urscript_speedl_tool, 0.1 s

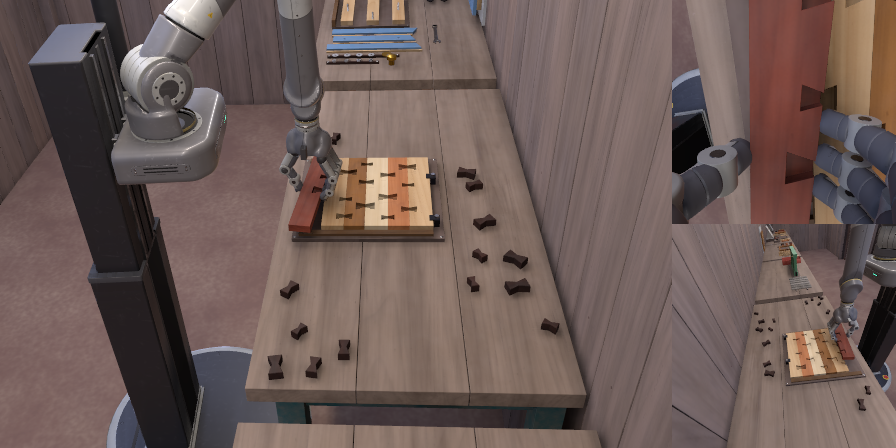R -105 1001 1506, 0 100 4, 98 0 -18, 48, tips 0 -37 175, 30 35 178, 0 35 178, -30 35 178. Base. Camera 1077, -3 60 80, 100 4 0

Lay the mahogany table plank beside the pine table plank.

speedl(in_tool([0.116, -0.087, 0.044, 0.00, -0.03, -0.33]), a=5)
rq_move(198)
set_thumb([0.000, 0.000, 0.000])
set_index([0.000, 0.000, 0.000])
set_middle([0.000, 0.000, 0.000])
set_ring([0.000, 0.000, 0.000])
set_base([0.000, 0.000, 0.00])
